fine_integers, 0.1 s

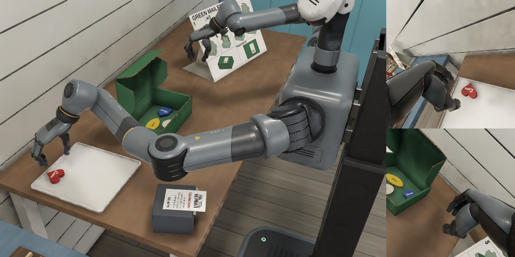R 542 -301 956, 6 2 -100, 98 18 6, 31, tips 17 23 123, 26 70 124, 6 71 125, -15 71 121. L 734 343 892, -1 -1 -100, -64 -77 1, 50, tips 17 -13 124, 27 -80 124, 6 -80 125, -16 -80 121. Base. Camera -11 1026 1682, 32 -74 -60, -92 -40 1
54175,-30118,95556,19940,23842,735,3098,1655,2288,12328,2565,7015,12414,560,7057,12454,-1471,7080,12115,73367,34271,89199,29450,-10630,-44,5029,1661,-1322,12375,2657,-7992,12434,560,-8011,12454,-1556,-8008,12058,0,0,0

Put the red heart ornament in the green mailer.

54170,-30128,95553,19941,23843,738,3178,1598,2340,12323,2572,7017,12412,560,7071,12460,-1489,7075,12119,73788,34127,88032,29513,-10358,-1,5923,1661,-823,12375,2757,-8492,12434,560,-8511,12454,-1556,-8608,12058,0,0,-4
